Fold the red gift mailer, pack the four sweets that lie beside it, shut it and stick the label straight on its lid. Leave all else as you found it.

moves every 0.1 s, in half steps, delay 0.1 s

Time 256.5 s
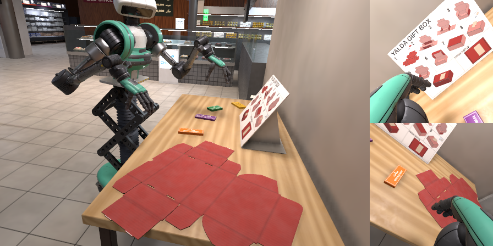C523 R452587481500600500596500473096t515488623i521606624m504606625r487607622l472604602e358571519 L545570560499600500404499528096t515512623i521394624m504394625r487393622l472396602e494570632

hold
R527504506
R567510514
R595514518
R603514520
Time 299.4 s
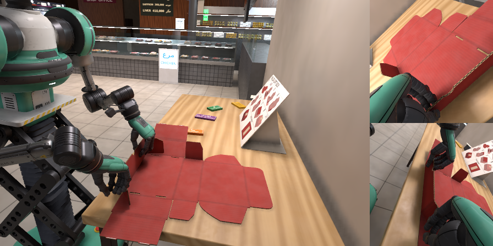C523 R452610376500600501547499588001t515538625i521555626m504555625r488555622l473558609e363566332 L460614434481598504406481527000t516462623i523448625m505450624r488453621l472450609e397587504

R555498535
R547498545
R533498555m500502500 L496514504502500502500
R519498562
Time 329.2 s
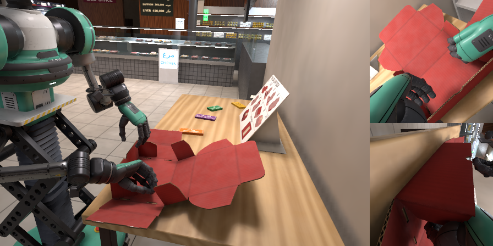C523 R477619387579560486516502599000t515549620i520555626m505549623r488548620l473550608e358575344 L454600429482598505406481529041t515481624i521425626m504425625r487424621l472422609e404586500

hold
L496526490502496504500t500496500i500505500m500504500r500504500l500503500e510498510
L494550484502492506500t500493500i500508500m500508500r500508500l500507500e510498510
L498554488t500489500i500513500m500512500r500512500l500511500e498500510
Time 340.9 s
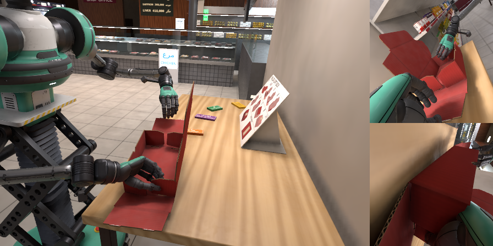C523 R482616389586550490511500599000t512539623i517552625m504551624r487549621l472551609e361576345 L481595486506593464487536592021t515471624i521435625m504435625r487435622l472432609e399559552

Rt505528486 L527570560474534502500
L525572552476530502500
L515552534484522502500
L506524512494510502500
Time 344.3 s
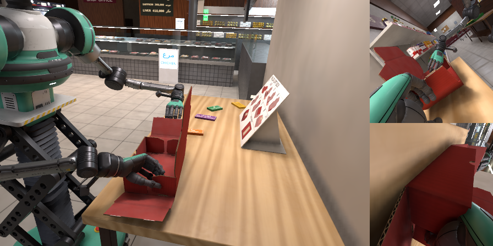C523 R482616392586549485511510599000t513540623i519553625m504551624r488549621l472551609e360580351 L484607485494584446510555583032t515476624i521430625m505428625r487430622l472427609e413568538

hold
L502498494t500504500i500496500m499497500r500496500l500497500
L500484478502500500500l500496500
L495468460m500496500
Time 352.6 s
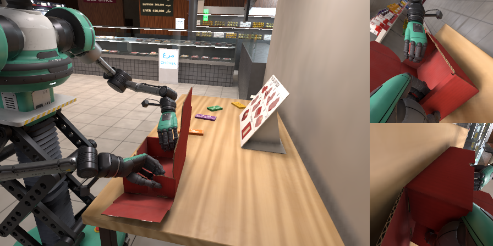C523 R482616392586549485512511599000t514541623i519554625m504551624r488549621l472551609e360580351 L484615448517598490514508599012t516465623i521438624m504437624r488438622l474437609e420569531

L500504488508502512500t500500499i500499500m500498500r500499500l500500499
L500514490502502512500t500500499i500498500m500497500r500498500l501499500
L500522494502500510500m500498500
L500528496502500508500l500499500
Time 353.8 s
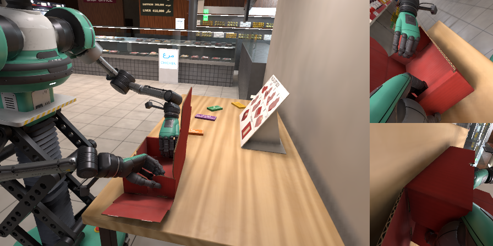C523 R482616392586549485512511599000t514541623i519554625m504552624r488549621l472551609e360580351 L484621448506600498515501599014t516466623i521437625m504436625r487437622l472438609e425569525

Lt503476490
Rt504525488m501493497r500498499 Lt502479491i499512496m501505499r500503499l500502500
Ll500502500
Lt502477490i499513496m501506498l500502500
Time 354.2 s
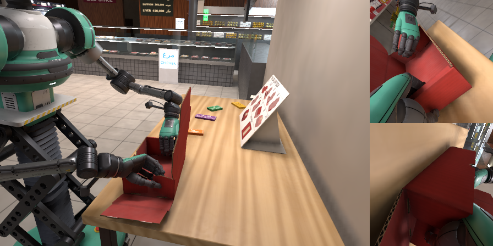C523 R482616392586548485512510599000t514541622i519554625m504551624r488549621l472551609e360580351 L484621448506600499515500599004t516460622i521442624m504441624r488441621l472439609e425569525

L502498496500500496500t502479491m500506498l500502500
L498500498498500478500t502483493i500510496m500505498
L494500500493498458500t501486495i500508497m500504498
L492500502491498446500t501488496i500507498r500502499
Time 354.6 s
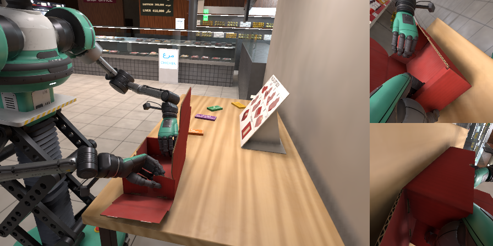C523 R482616392586548485511510599000t514541622i519554625m504551624r488549621l472551609e360580351 L484621448516599498515500599004t515461622i521442624m504441624r488441621l472441609e423569527

L494500502491500444500t501489496i500506498m500503498
L496500500493500444500t501490497m500503499l501501500
L498500500493500446500m500504499r500501500
L500500500491500452500t500490497
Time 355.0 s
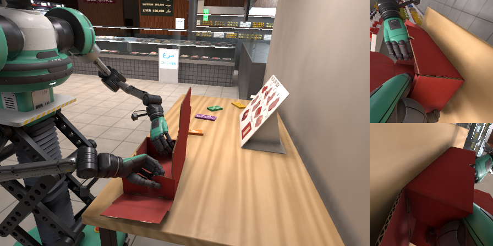C523 R482616392586548485512510599000t514541622i519554625m504551624r488549621l472551609e360580351 L484620448554584493514500599005t516462623i521442624m504441624r487441621l472441609e410570536

L502502500493500458500i500505499
L500504500495500462500t498490497r500502499
L498512502495502464500
L496516502496502474500t499488495m500502499r500501500
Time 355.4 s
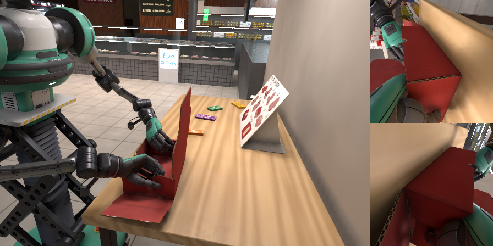C523 R482616392586548485512510599000t514541622i519554625m504551624r488549621l472551609e360580351 L485618448575566490513500599006t517463624i521443624m504442624r487442621l473442609e401572539

hold
L496522504500502490500m500501500
Lt499487496
L496522504500504490500
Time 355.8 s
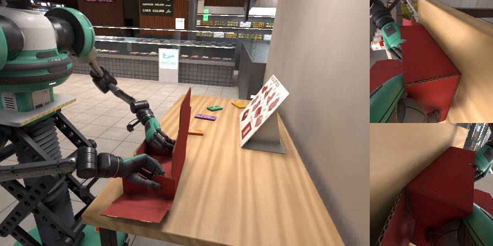C523 R482616392586548485512510599000t514541622i519554625m504551624r488549621l472551609e360580351 L485617448578562490512501599006t517464624i521443624m504442624r487442621l473442609e398573538

hold
R498512500i500482492m500492495 Lt500484494i499505498m500503499r500501500
R498506500 L496520504t501475489i499511496m500505498r501503499l500501500
R498500498500500500500t502519492i499486494m501494497 L496518504t502471486i499513494m500506497
R498500500t499507498i496494498m501499500r500499500 Lt502470485i499514494m500507497
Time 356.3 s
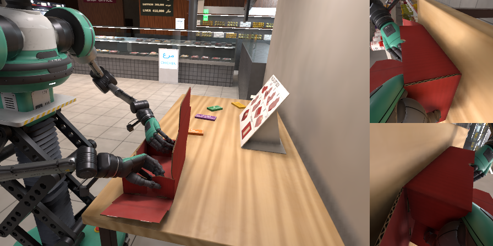C523 R482615391586548485512510599000t516540623i525554625m503551623r488548621l472551609e360580351 L485617448578562490513500599004t517463624i521444624m504443624r488443621l473442609e398573538

Rt498500500i496501500m500501501r500501500l500501500 Ll500501500
Rt499499499i498501499m500502500r500502500l500502500
Rt499499499i499502499m500502500r500503500l500503500 Ll500502499
Rt500499500i499502500m500503500r500503500l500503500
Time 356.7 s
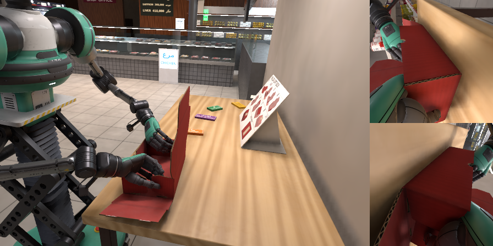C523 R482615391586548485512510599001t514538623i521556625m504553624r488550621l472552609e360580351 L485617448578561490513500599004t517462624i521444624m504443624r488443621l473443609e398573538

Rt500495500i499506500m500508500r500507500l500506500
Rt500490501i500508500m500510500r500512500l500510500
Rt501489501i501506500m500508501r500511501
Rt501491501r500507501l500507500
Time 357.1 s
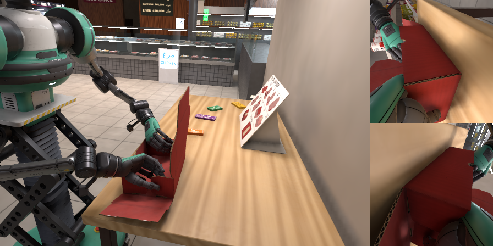C523 R482615391586549485512510599016t514531623i520563625m504562624r488560621l473561609e360580350 L485617448579561490513500599004t517462624i521444624m504443624r488443621l473443609e398573539

R502498500500500502500t501496501l500505500
R494484502502498514500t500501500m500501500r500501500
R486466502504498526500t500503500
R482452502507500536500e522498496
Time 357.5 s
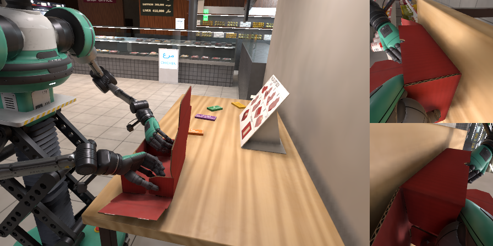C523 R480613392583555486510510599023t515526624i521564625m504564625r488565622l473567609e360579350 L485617448579561489513500599004t517462624i521444624m504443624r488443621l473443609e398573539

R480446502507500542500e538498493
R478442506507500548500t500501500e554494489
R480438502509500552500t500501500e568488487
R484442478519502554500t500501500
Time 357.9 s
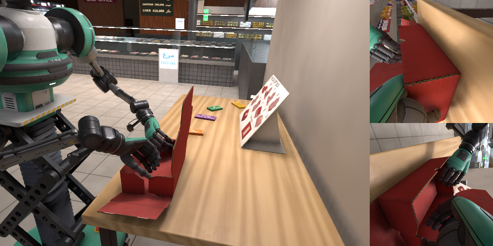C523 R475603392562578489507508599021t515528624i521564625m504565625r488565622l473567609e367579348 L485617448579561489514500599004t517462624i521444624m504443624r488443621l473443609e398572539

R489450452531504552500
R491456436537504549500
R491460426537506545500
R489474406537512535500
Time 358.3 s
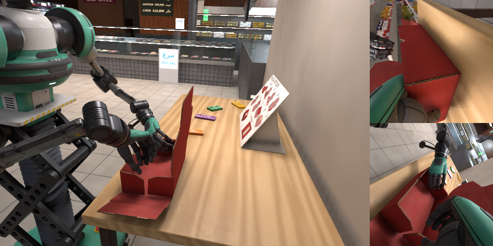C523 R470593383530595507510490599021t515529624i521564625m504565625r488565622l473567609e378574344 L485617448579561489514500599004t517462624i521444624m504443624r488443621l473443609e399572539

R486490388536518525500
R482500378536522519500
R482506380534520515500
R490530400530504510500
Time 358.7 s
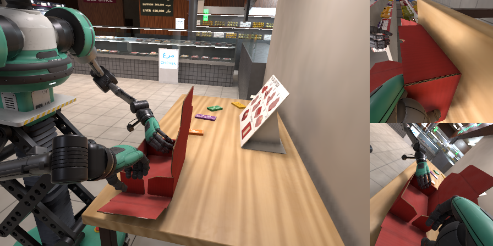C523 R466591360515594530526467591021t515529624i521564625m504565625r488565622l473567609e378571339 L485617448579561489514500599004t517462624i521444624m504443624r488443621l473443609e399572539

R503552424526486504500
R509558446522478498500
R509554458518478496500
R507550466514480496500
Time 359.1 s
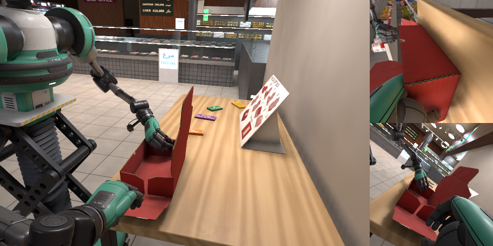C523 R466600345510587549519450585021t515529624i521564625m504565625r488565622l473567609e386567338 L485617448579561489514500599004t517462624i521444624m504443624r488443621l473443609e399572539

R506530480508488498500
hold
R502502500498498500500
hold
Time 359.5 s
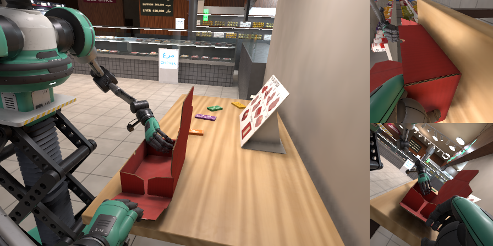C523 R466605341508584554512445583021t515529624i521564625m504565625r488565622l473567609e397562338 L485617448578561489514500599004t517462624i521444624m504443624r488443621l473443609e399572539

hold
hold
hold
R492530508500504500500
R484556516500506500500
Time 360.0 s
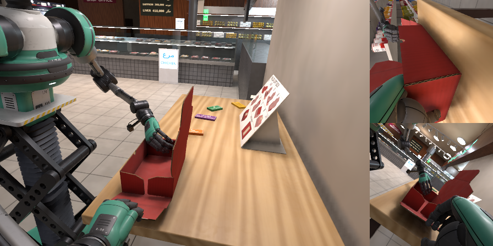C523 R466606341508584554511445583021t515529624i521564625m504565625r488565622l473567609e397562338 L485617448579561489514500599004t517462624i521444624m504443624r488443621l473443609e399572539

R488552520
R498528522
R504508528
R507492534t500497500i500504500m500504500r500504500l500503500
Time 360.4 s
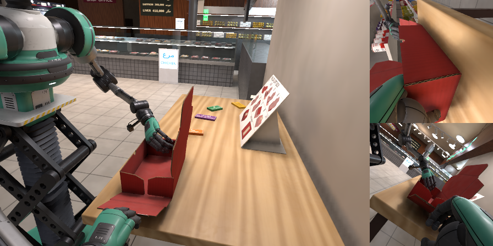C523 R464615345509584554513445583021t515529624i521564625m504565625r488565622l473567609e394566341 L485617448579561489514500599004t517462624i521444624m504443624r488443621l473443609e399572539

R509472536
R509456538m500504500
R509450542498500500500t500495500i500505500m500507500r500505500l500505500
R509450544t500497500i500503500r500503500l500503500
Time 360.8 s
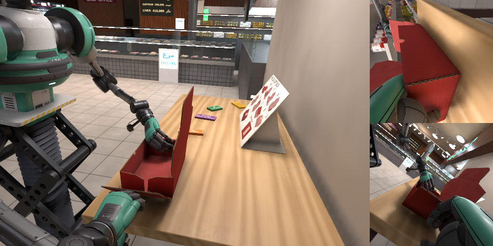C523 R466608353509584554513446583028t515526624i521568625m504569625r488569622l473570609e390569342 L485617448579561489514500599004t517462624i521444624m504443624r488443621l473443609e398572539

R509454546498500502500t500492500i500508500m500510500r500507500l500508500
R509460550496500502500t500497500i500503500m500506500r500503500l500503500
R513466556494500502500t500493500i500507500m500509500r500507500l500507500 L498520502
R515472558494500502500t500491500i500508500m500511499r500509500l500508500
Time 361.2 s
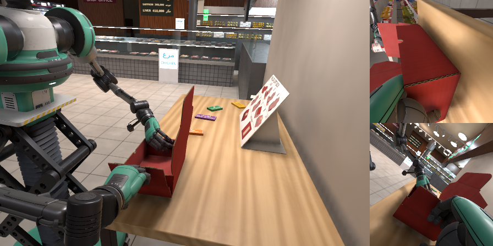C523 R467599363508586551514449585042t515520624i521575625m504578625r488575622l473577609e386572344 L485617448579561488514501599004t517462624i521444624m504443624r488443621l473444608e399572539

R517476560494500500500m500511499
R515482562494500500500
R513492562
R513502562m499501500
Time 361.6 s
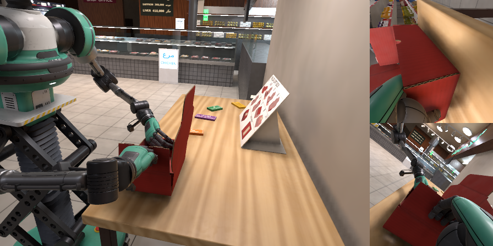C523 R470595376508588546514453587059t515511624i521582625m504589624r488583622l473585609e386574347 L485617448579561488514501599004t517462624i521444624m504443624r488443621l473444608e399572539

R511518560500500500500m499499501
R509526554m499498501
R507520534m500500502
R502510516i500502500
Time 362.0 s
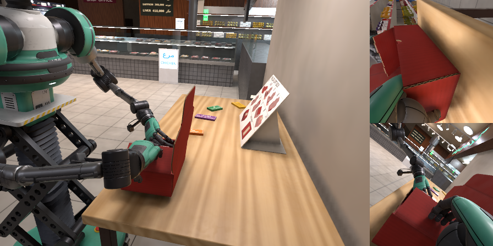C523 R472598388507588547514453587057t515511624i521581625m503585624r488584622l473585609e387576351 L485617448579561489514500599004t517462624i521444624m504443624r488443621l473444608e399572539

Ri500502500m500501501
Rm500502501
hold
R502510504496500502500t500501500i500499500m501501500r500497500l500498500
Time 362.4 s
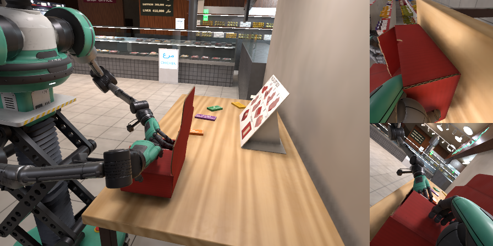C523 R473598388508588547514453587057t515511624i521583625m503583625r488584622l473585609e387577352 L485617448579561489514500599004t517462624i521444624m504443624r488443621l473444608e398572539

R508532518486500502500t500507500i500496500m501499500
R512546526474500504500t501515499i500492500m500497500r500495500l500496500
R508536520468500507500t502524496i500487499m500494500
R504516510468500504500t502522495i500487498m500492499r500496500l500495500
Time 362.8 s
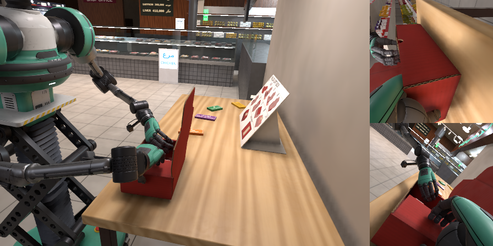C523 R474605391506593536515464592043t515521624i521577625m504580625r488579622l473582610e389577353 L485617447579561490513500599004t517462624i521444624m504443624r488443621l473444608e398573538

R502508506468500504500m500493499r500494500l500494500
R502510508468500505500t500510498i500493499m500495499r500493500l500493500
R502518508466500507500t500503500i500497500m500498500r500494500l500494500
R500528506470500506500t500499501i500501501m500500501
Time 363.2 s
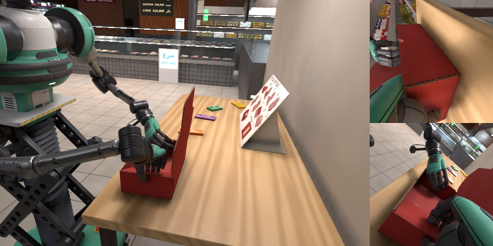C523 R474607391502599513516487598030t516527623i521571624m504573624r488572622l473574610e391575351 L485617448579561490513499599004t517463624i521444624m504443624r488443621l473444608e398573538

R500536502m500502501
R498546496496500498500t500501500m500501501
R496546490496500494500t500504499i500498500m500498500r500499500l500499500
R494540488492500492500i500497500m500497500l500498500
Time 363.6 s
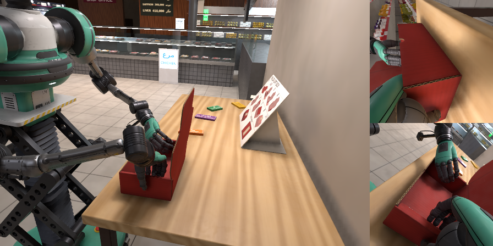C523 R474614391502600503516497599033t515526623i521573625m504574625r488571622l473572610e392575352 L485617447579561491512499599004t517463624i521444624m504443624r488443621l473443609e397573538

R496528490494500494500t500502500i500496500m500497500l500498500
R500518494t500502500i500496500m500498500l500498500
R500510492t500503500i500495499m500497500r500498500l500498500
R500506492t500504500i500494499
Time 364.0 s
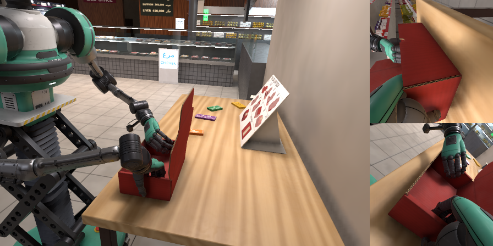C523 R473619389505600500516499599028t516529623i521572625m504572625r488570622l473569610e389576351 L485617447579561490513500599004t517463624i521444624m504443624r488442621l473443609e398573538

R500504490t500504499i500493499m500496499r500498499
Rt500505499i499491499m500495499r500498499l500499500
R500502492t500506499l500498500
Rt500506499i499490498m500494499
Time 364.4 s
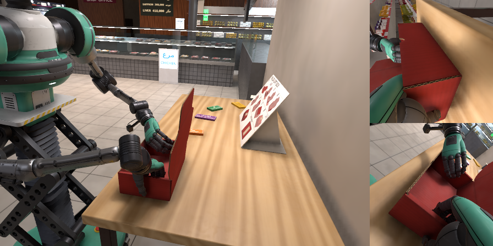C523 R473619389506600500516499599024t516533623i521572626m504572625r488570622l473568610e389576351 L485617447579561490513500599004t517463624i521444624m504443624r488442621l473443609e398573538

Rt501506498i500489498
Rt501507497
Rt501508497i500488497m500493498
Rt501509497
R500502492500502500500t501510497i499487497r500497499 Li499512495
